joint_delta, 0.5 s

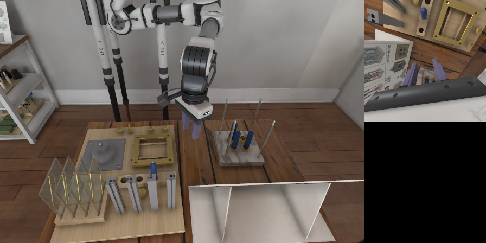R joints -72 101 94 91 79 85 41, 737 239 214, 0 0 -100, -86 -51 0, 38. Torso joints 672. Base. Camera 1172 167 646, -74 8 -67, 8 100 3

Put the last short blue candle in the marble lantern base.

R631461547503541455373500 B500500500
